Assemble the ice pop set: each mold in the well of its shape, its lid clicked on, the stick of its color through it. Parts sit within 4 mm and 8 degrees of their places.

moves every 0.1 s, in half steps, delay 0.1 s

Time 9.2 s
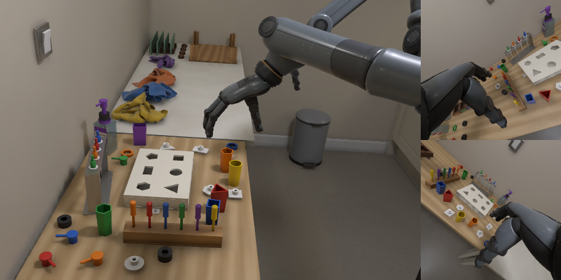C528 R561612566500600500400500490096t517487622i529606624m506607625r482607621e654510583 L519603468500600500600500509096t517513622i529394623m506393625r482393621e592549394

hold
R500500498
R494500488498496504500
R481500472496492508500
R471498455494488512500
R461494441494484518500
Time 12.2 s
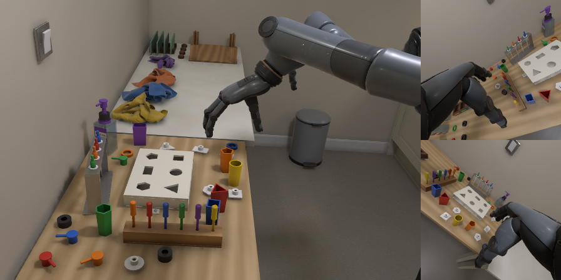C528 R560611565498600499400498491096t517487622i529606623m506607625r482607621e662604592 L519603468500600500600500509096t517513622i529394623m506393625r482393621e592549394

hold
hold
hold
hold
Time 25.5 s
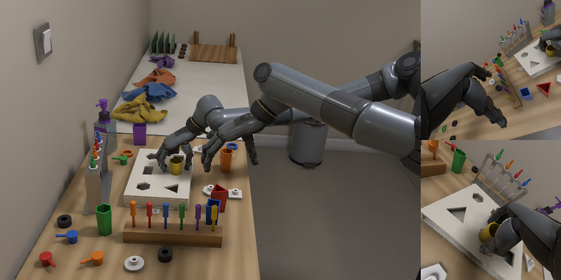C528 R481672533501600501400501490055t517511624i527582625m506582625r487541563e593623554 L518626468500600500600500509096t517513622i529394623m506393625r482393621e592572394

R500496500 L500496498
R500478500r500500501 L502482484500502500500
R500458500r500500501 L501462468500506500500
R504440494500502500500 L501440450500510500500
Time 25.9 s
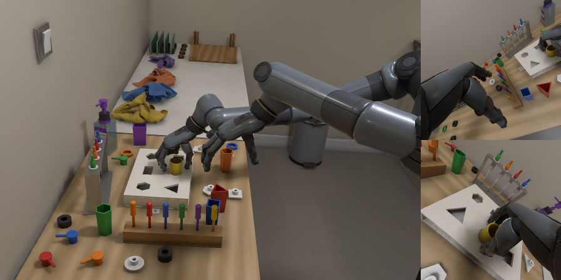C528 R481669533501600501400501490055t517511624i527582625m506582625r487540566e592622555 L518624466501600500600500508096t517513622i529394623m506393625r482393621e594570391

R512434482500504500500 L503424436500510502500
R525450456500508500500 L503416430500512502500
R541474427498510500500 L503414428500512500500
R550492411498512500500 L503418432500512500500
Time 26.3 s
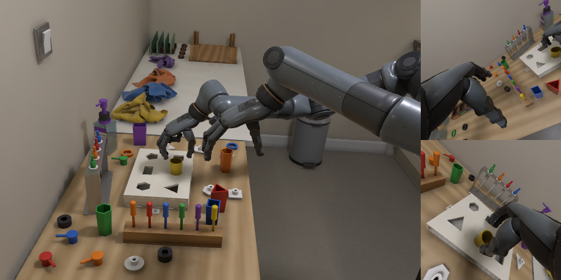C528 R483658528500600501400500493055t517511624i527582625m506582625r487540567e593622556 L519610454499600500600501501096t517513622i529394623m506393625r482393621e599566383

R552498407500512500500 L501428440500510500500
R552500405500512500500 L499444454500508500500
R552502405500512500500 L499462468500506500500
R552502407500512500500e505518466 L502480484
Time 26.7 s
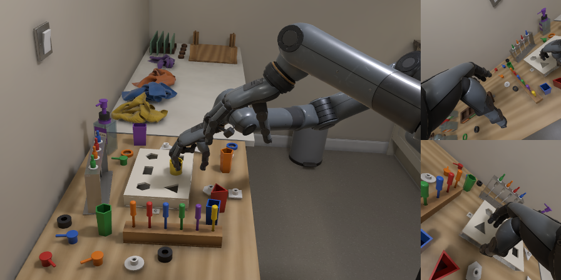C528 R496657506500600500400500504055t517511624i527582625m506582625r487540567e596631550 L519593440499600500600501492096t517513622i529394623m506393625r482393621e606562376

R552504407500512500500e503516464
R546508415498512500500
R541512427498510500500
R527520453500506500500
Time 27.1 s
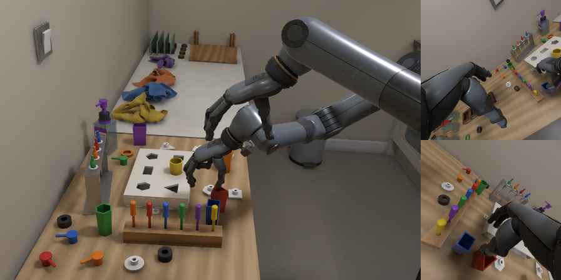C528 R507658487499600499401499513055t517511624i527582625m506582625r487540567e598634541 L519592439499600500600501492096t517513622i529394623m506393625r482393621e606562375

R514526478500504500500
R504520494
hold
hold
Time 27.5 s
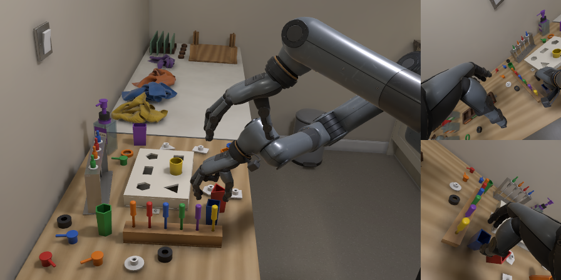C528 R509662482499600500401499516055t517511624i527582625m506582625r487540567e599636540 L519592439499600500600501492096t517513622i529394623m506393625r482393621e606562375

hold
R502510500t500503500i500497500m500497500
R504524500500500498500t500505500i500495500m500495500
R504536500m500495500
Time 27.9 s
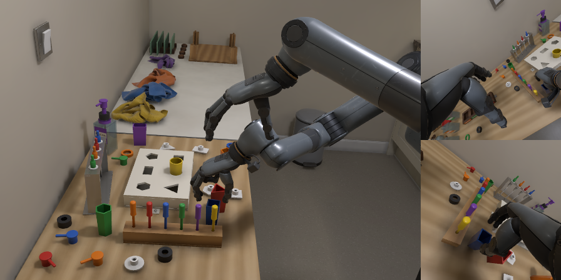C528 R510664482500600499401500516050t517513624i527580625m506580625r487540567e599636540 L519592439499600500600501492096t517513622i529394623m506393625r482393621e606562375

R502540500t500504500i500495500m500495500
R502536500t500504500i500495500m500495500
R502526500t500504500i500495500m500495500
R500514500t500504500i500495500m500495500
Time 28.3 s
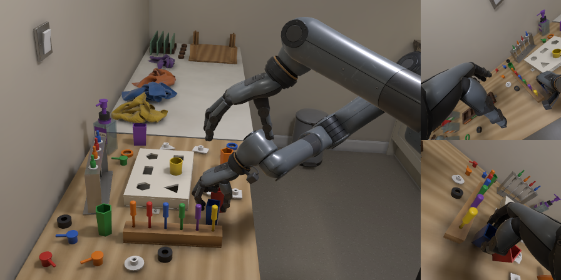C528 R510672482500600500401500516039t517518624i526574625m506573625r487540567e601638539 L519592439499600500600501492096t517513622i529394623m506393625r482393621e606562375

Rt500504500i500495500m500495500
Rt500505500i500495500m500495500
Rt500505500i500495500m500495500
Rt500502500i500499500m500499500
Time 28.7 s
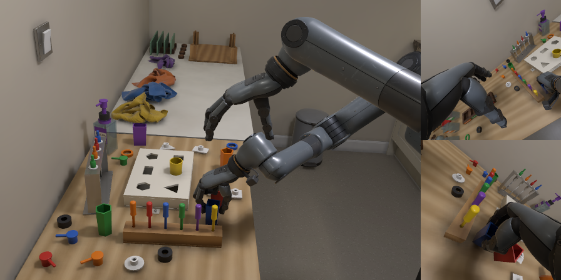C528 R510672482500600499401500516031t517521624i525568625m506568625r487540567e601638539 L519592439499600500600501492096t517513622i529394623m506393625r482393621e606562375

Rt501508498i500497499m500497498r500500499
Rt501514497i500495499m500495498r500500497
Rt501517496i499492498m500493497
R500496500r500500497
R500478500i499491498m500491498r500500497
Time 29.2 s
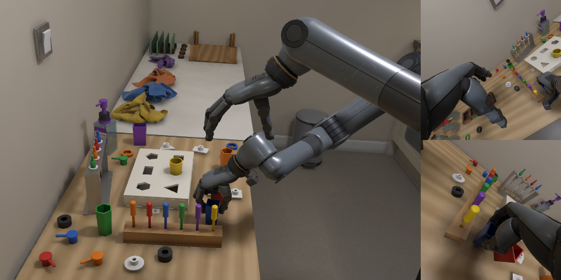C528 R510673482500600499401500516030t517523623i525569625m506569624r487540564e601638539 L519592439499600500600501492096t517513622i529394623m506393625r482393621e606562375

R500454502r500500497
R496426512500498500500r500500497e482480512
R490408524500496500500
R485408540500496500500m500492497r500501497
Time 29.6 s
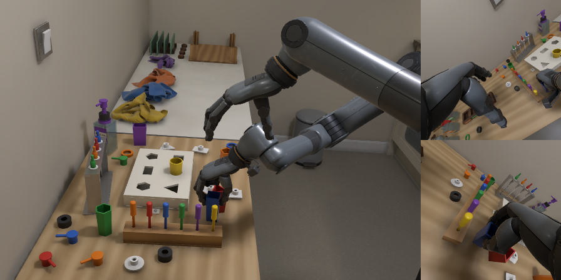C528 R510663483500600499401500515029t516522623i525568625m506568625r487540561e599636540 L519592439499600500600501492096t517513622i529394623m506393625r482393621e606562375

R479418556500496500500 L500500500
R469448581502494500500
R462476597500494500500t502517496r500501499
R458492605500496500500
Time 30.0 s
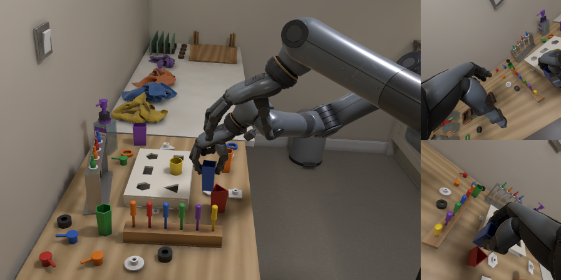C528 R505647495500600500401500511029t516522624i525568625m506568625r487541558e596631546 L519592439499600500600501492096t517513622i529394623m506393625r482393621e606562375

R458494607500496500500
R460494609500496500500r500501499e501478548
R460494607500496500500e501474544
R458496607500494500500
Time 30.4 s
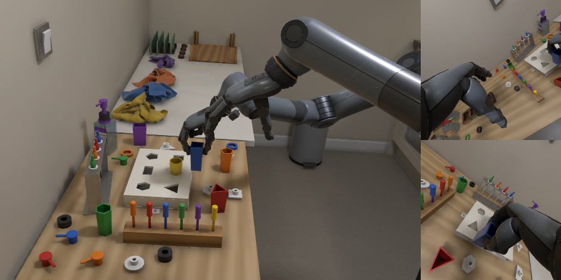C528 R496645518500600499400500508029t517522624i525568625m506568625r487542557e596627556 L519592439499600500600501492096t517513622i529394623m506393625r482393621e606562375

R460500605
R462512603500496502500
R464524595500494502500
R469544581
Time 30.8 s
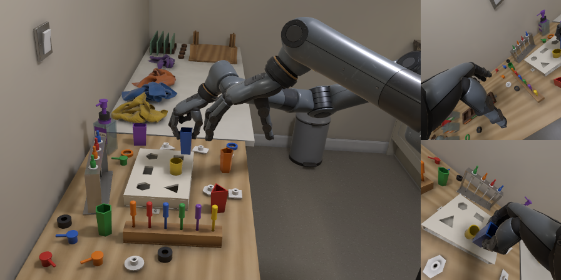C528 R487646541500600499400500504029t517522623i525568625m506568625r486543556e596622563 L519592439499600500600501492096t517513622i529394623m506393625r482393621e606562375

R477556562500496500500
R485554538
R492538518
R498522506502500502500
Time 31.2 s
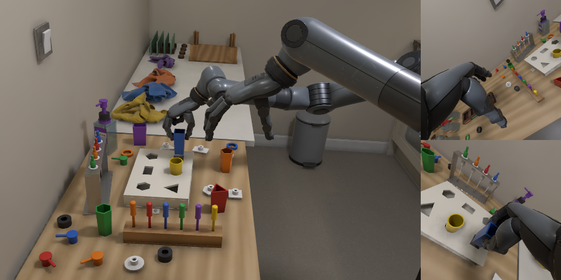C528 R481656555500600499400500501029t517522623i525568625m506568625r486543556e594620563 L519592439499600500600501492096t517513622i529394623m506393625r482393621e606562375

hold
hold
hold
R502502496500498502500
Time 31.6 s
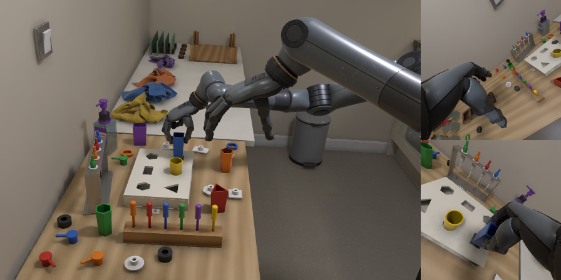C528 R481659555499600500400499501029t517522623i525568625m506568625r486543556e595620563 L519592439499600500600501492096t517513622i529394623m506393625r482393621e606562375

R504506496
R502512498
R502520500
R500530500
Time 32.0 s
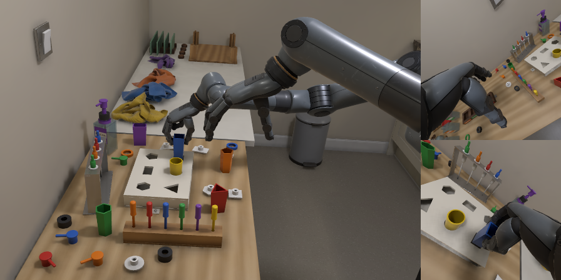C528 R481660555498600500400498500029t517522623i525568625m506568625r486543556e596621563 L519592439499600500600501492096t517513622i529394623m506393625r482393621e606562375

R500536500
R500532498
R502528500
R500520500
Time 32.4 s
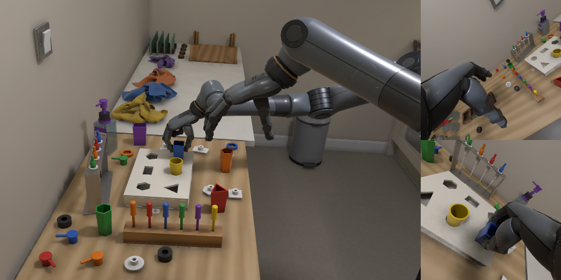C528 R481667555499600500400499500029t517522623i525568625m506568625r486543556e596623561 L519592439499600500600501492096t517513622i529394623m506393625r482393621e606562375

R500514500
hold
hold
hold
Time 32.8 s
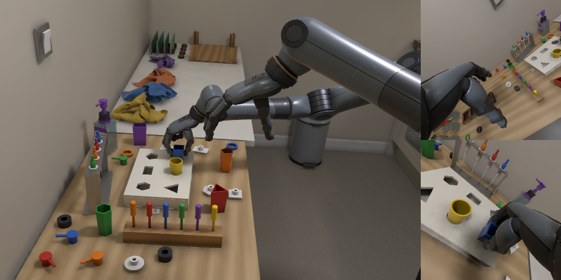C528 R481671555499600500400499500029t517522623i525568625m506568625r486543556e596624561 L519592439499600500600501492096t517513622i529394623m506393625r482393621e606562375

Rt501508499i500496499m500496499
Rt501500500i500499500m500499500
Rt500499500i500501500m500501500
Rt500499500i500502500m500502500
Rt500499500i500503500m500503500
Rt500498500i500503500m500503500
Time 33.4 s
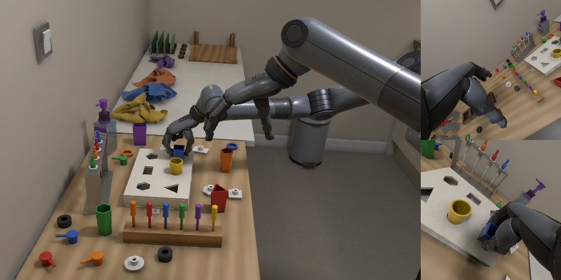C528 R481671555499600500400499500033t517520624i526570625m506569625r486543556e596624561 L519592439499600500600501492096t517513622i529394623m506393625r482393621e606562375

Rt500492500i501509500m500509500r500499504
Rt500490500i501512500m500512500r500499505
Rt500493500i501509500r500499505
Rr500499505
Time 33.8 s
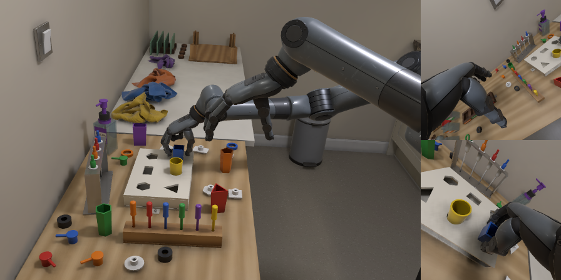C528 R481671555499600500400499500052t517512624i527581625m506580625r487542560e596624561 L519592439499600500600501492096t517513622i529394623m506393625r482393621e606562375

Rr500499505
Rr500499504
R502488500
R502466500
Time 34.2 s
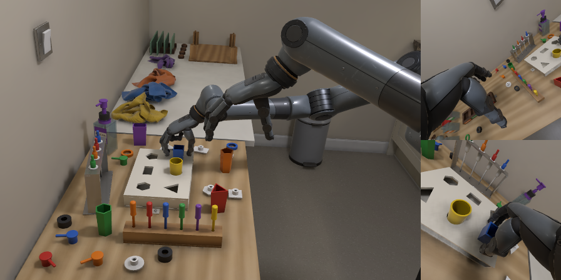C528 R481671555499600500400499500056t517510624i527583625m506583625r487540566e596624561 L519592439499600500600501492096t517513622i529394623m506393625r482393621e606562375

R504444496500496500500
R508432486500488500500
R521442462500480500500
R541466431500472500500e520510522
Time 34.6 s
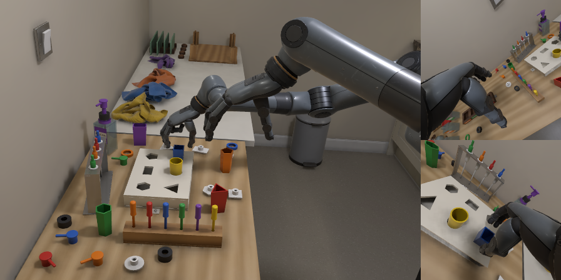C528 R483659552498600500400498494056t517510624i527583625m506583625r487540566e597622564 L519592439499600500600501492096t517513622i529394623m506393625r482393621e606562375

R554488411500468498500
R558498403500464498500
R558502399498464498500
R558502399498464498500
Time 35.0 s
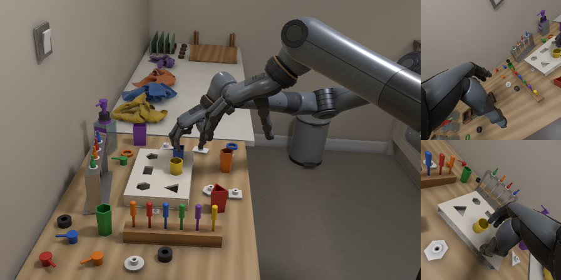C528 R493655536498600500404498473056t517510624i527583625m506583625r487540566e601626567 L519592439499600500600501492096t517513622i529394623m506393625r482393621e606562375

R560502399500464498500
R560502401500464498500
R556506405500466498500
R550510413500468498500
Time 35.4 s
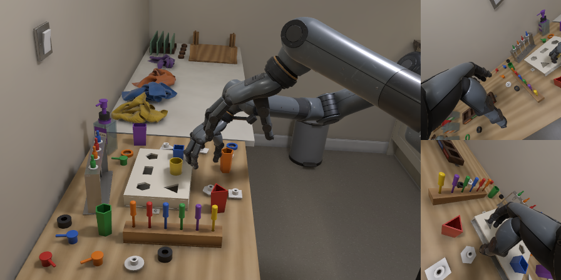C528 R505656515499600499414499449056t517510624i527583625m506583625r487540566e604630566 L519592439499600500600501492096t517513622i529394623m506393625r482393621e606562375

R539518431498472498500
R523526462498480498500
R510524484498488500500
hold
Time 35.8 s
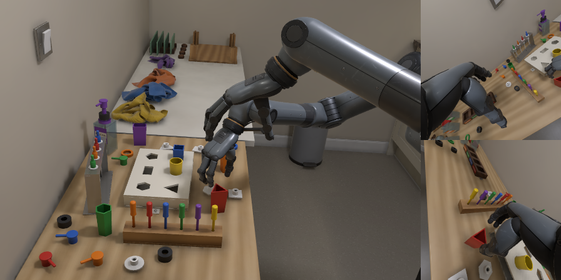C528 R514660500500600499427499432056t517510624i527583625m506583625r487540566e605632563 L519592439499600500600501492096t517513622i529394623m506393625r482393621e606562375

hold
hold
R500512500502502500500t500503500i500498500m500497500
R500528500t500505500i500496500m500494500
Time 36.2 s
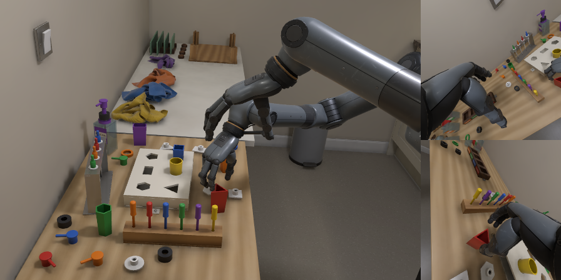C528 R514661500500600499428499431056t517510624i527583625m506583625r487540566e605633563 L519592439499600500600501492096t517513622i529394623m506393625r482393621e606562375

R502540500i500495500
R500542502t500504500i500495500m500494500
R500538500t500504500i499494500m500494500
R500528500t500504500i499494500m500494500
